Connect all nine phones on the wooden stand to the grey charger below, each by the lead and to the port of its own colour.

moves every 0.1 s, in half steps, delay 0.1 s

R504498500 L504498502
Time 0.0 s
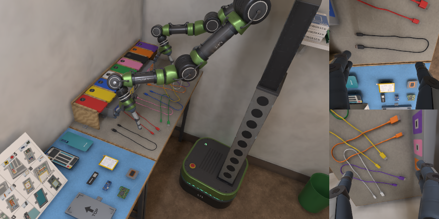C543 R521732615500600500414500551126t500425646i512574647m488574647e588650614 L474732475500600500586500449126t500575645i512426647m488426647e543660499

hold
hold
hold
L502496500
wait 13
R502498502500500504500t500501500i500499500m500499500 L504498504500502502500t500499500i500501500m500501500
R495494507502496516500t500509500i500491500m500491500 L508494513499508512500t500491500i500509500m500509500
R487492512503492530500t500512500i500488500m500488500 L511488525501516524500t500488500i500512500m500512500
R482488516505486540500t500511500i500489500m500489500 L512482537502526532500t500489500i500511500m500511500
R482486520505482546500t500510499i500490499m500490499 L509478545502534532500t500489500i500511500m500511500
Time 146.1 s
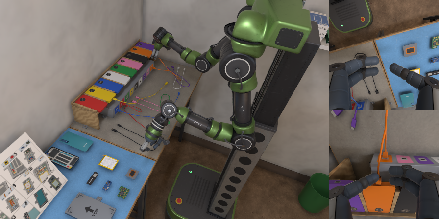C543 R504731637480598509476504403021t500480630i512519630m488519631e579689563 L505733439493600502429496429018t500518629i512483631m488483631e603695425

R551450482t500497500 L514482625500532500500
R581448469t500499500 L517480631502534500500
R606458458500498498500t500501500 L517478631502534500500
R620472450500496496500t500504500i500497500m500497500 L517480633502534498500
R624488444498492494500t500505498i500497499m500496499 L515480635502534498500
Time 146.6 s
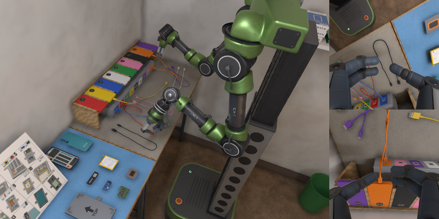C543 R517723632481598509476504403025t500478630i512520630m488520631e590695556 L507729462493600504416496446018t500518629i512483631m488483631e591697419

R626496440498490492500t500503500i500498500m500498500 L513480635502534498500
R624500438498488492500t500506497i500496498m500496498 L514480635502532500500
R626500438498488492500t500500501i500500501m500500501 L516480633502532500500
R628502438498488492500m500500501 L516480633502532500500
R628502438498488492500i500501501m500501501 L516480629502534498500
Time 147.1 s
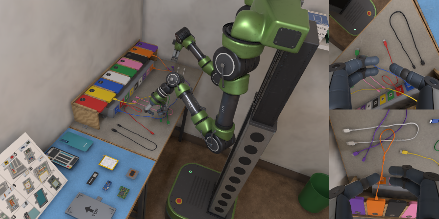C543 R543722620485599507484505401016t500484629i512516630m488516630e609700541 L510726490494600505406496467018t500518629i512483631m488483631e576700429

R628504438498488492500 L514482617500530498500
R626506438498488492500 L513484600502526500500
R626512438496488490500 L508488566502518500500
R620518440498488492500 L505494534
R606528447498490492500
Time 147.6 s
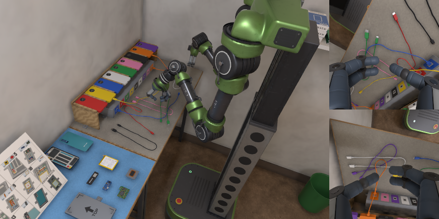C543 R569724608490599504493504400018t500482630i512517631m488517631e625698522 L512723511496600506401497485018t500518629i512483631m488483631e569700440

R575530460
R541520477
R516510491
hold
hold
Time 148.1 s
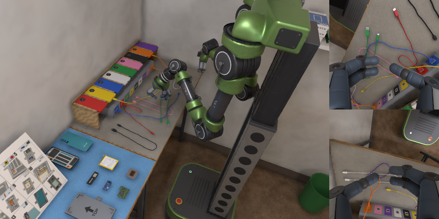C543 R581728602492600504497503400018t500482630i512517631m488517631e630696512 L512722512496600507401497486018t500518629i512483631m488483631e569700440

hold
hold
hold
hold
L502498496
hold
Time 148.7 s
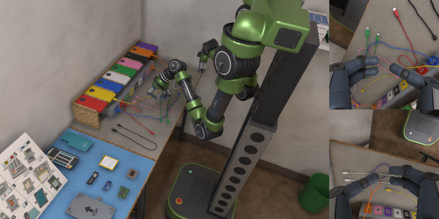C543 R581728602493600504496503400018t500482630i512517631m488517631e630696512 L512722512496600507401497486018t500518629i512483631m488483631e569700440

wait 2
B500499500
B500491500
B500477500
B500463500
B500455500
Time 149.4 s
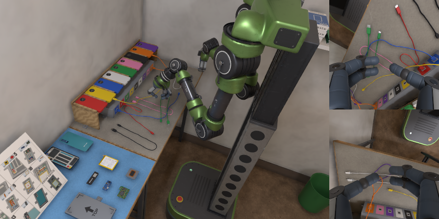C543 R584728608493600504496504400018t500482630i512517631m488517631e633696520 L515722518496600508401497486018t500518629i512483631m488483631e573700448

B500455499
B500461499
B499474500
hold
hold
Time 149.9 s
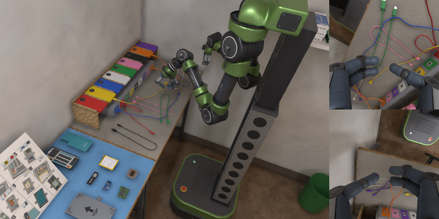C543 R592729628492600503496503400018t500482630i512517631m488517631e640695536 L523722538496600506401497486018t500518629i512483631m488483631e580700464

hold
hold
hold
hold
hold
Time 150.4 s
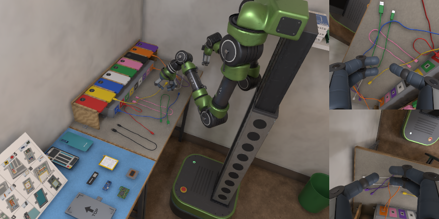C543 R591728625493600504496503400018t500482630i512517631m488517631e639696535 L522722535496600507401497486018t500518629i512483631m488483631e579700463

hold
hold
hold
hold
hold
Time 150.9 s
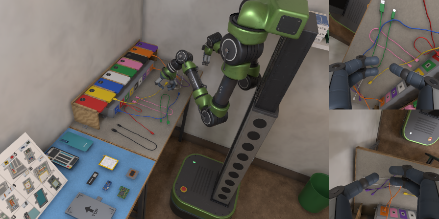C543 R591728625493600504496504400018t500482630i512517631m488517631e640696535 L522722535496600507401497486018t500518629i512483631m488483631e579700463

hold
L503504528500506500500
L506510556500514500500
L507518588500524500500
L508522610500530500500
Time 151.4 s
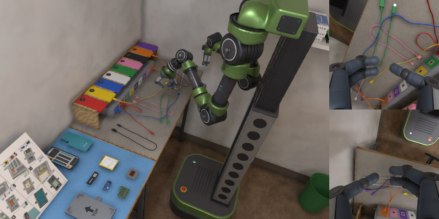C543 R591728625493600504496503400018t500482630i512517631m488517631e640696535 L523724543496600507400497492018t500518629i512483631m488483631e577700468

L510526622500532500500
L512528628502534500500
L512530630502534500500
L512530630502534502500
L510532630502534502500
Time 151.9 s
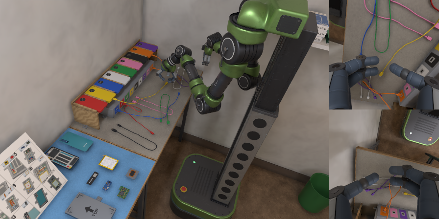C543 R591728625493600504496503400018t500482630i512517631m488517631e640696535 L525730569498600507401497516018t500518629i512483631m488483631e572696484

L510534628502534500500
L510536626502534500500
L510542624502532500500
L510556612502530500500
L509572594502526500500
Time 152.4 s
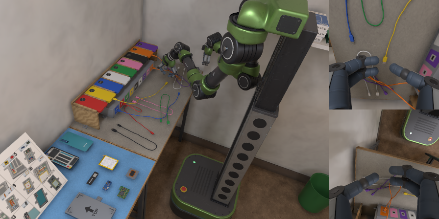C543 R591728625493600504496503400018t500482630i512517631m488517631e640696535 L526739595500600507408497538018t500518629i512483631m488483631e568688502

L506588560
L503596530
L502590508
L502572498
L502544496
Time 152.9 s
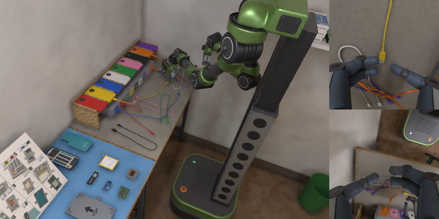C543 R591728625493600504496503400018t500482630i512517631m488517631e640696535 L527757604500600507411497545018t500518629i512483631m488483631e567682511

hold
L500508498
hold
hold
hold
L504498492502504500500
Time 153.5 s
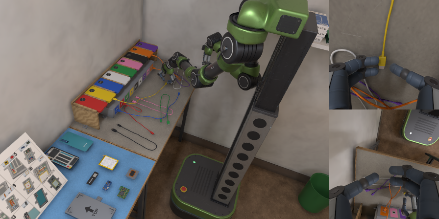C543 R591728625493600504496503400018t500482630i512517631m488517631e640696535 L527760604500600508411497545018t500518629i512483631m488483631e566682511

L506498488502508500500
L506504488
L504510494
L502516496
L500516498
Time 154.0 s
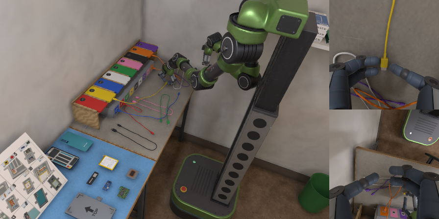C543 R591728625493600504496503400018t500482630i512517631m488517631e640696535 L528761602500600508412496548018t500518629i512483631m488483631e567683509

L500512498
hold
hold
Lt500496500i500505500m500504500
Lt500495500m500505500
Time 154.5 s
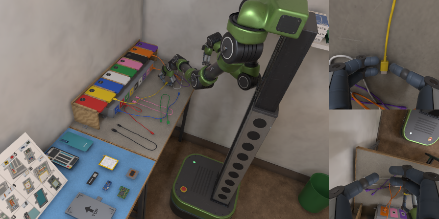C543 R591728625493600504496503400018t500482630i512517631m488517631e640696535 L528763602501600508412496548018t500518629i512483631m488483631e567683510

Lt500495500i500506499m500505500
Lt500495500i500506499m500505500
Lt500499500i500501500m500505500
Lt500497497i500503498m500503498
Lm500502498
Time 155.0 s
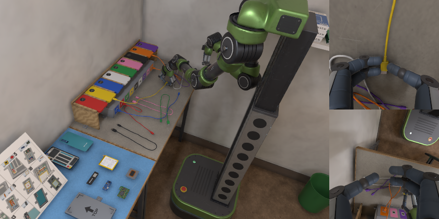C543 R591728625493600504496503400018t500482630i512517631m488517631e640696535 L528763602500600508412496548009t500514630i512488632m488488632e567683510

Lt500496498i500504498m500503498
Lt500496499
Li500504499
Lt500495498i500505498m500504498
Lm500505497
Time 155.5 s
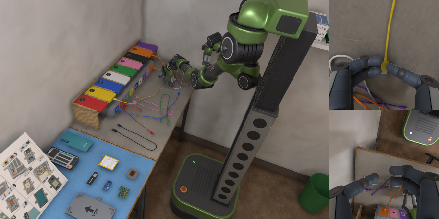C543 R591728625493600504496503400018t500482630i512517631m488517631e640696535 L528763602500600508412496548007t500512629i512488631m488488631e567683510

Lt500494497i500506497
L502490496m500506497
L502474494
L502448486500496500500t500493496i500507497
L503422470500490502500
L502404450498484502500t500491495i500507496m500507496
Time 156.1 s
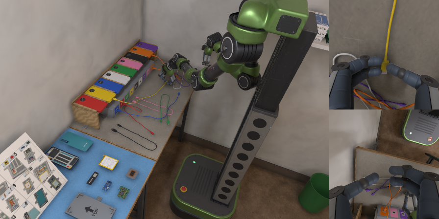C543 R591728625493600504496503400018t500482630i512517631m488517631e640696535 L528758601500600508412496547006t500512629i512489631m488489631e568685506

L504396428498480500500
L503396412498480500500t500490494i500508495
L503402402500478500500
L501406394500480500500t500489493i500509495m500508496
L502412388498478500500
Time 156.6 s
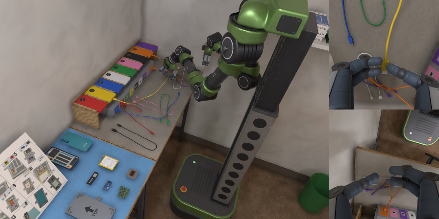C543 R591728625493600504496503400018t500482630i512517631m488517631e640696535 L528738586498600508406496534006t500512629i512489631m488489631e571693492

L498418384498480498500t500488492i500510494m500509495
L494426380498480498500
L490434376498480500500
L486442371498480500500t500487491i500511494m500510495
L482450369498480500500
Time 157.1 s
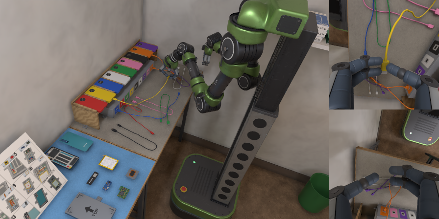C543 R591728625493600504496503400018t500482630i512517631m488517631e640696535 L527722563498600508402496521006t500512629i512489631m488489631e574698478

L480456367498478500500t500486490i500512493m500511494
L476462365498476500500
L472468365498474500500t500485489
L468474365498472500500
L466480365500468500500t500484488i500513492m500512493
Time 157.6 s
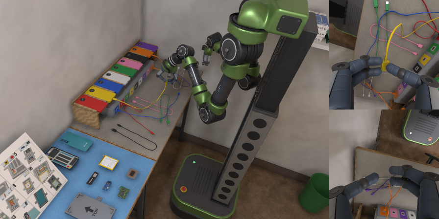C543 R591728625493600504496503400018t500482630i512517631m488517631e640696535 L522714536497600507400497504006t500512629i512489631m488489631e579700463

L464484365498466500500
L462488367498462502500
L458490369498460502500t500482487i500514491m500514492
L454494368498458502500
L452496368498456500500
